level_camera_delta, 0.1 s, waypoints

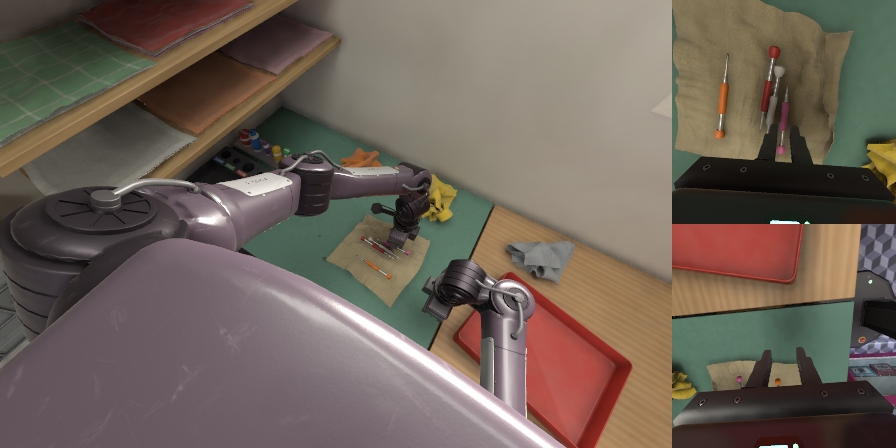R 246 696 177, 5 100 7, -57 9 -82, 34. L 189 770 384, -1 100 0, 48 0 88, 17. Base. Head 35 59. Camera 809, 0 86 51, 100 0 0

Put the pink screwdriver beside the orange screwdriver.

R500500500501501499500 L500502500500501500500 B500499500
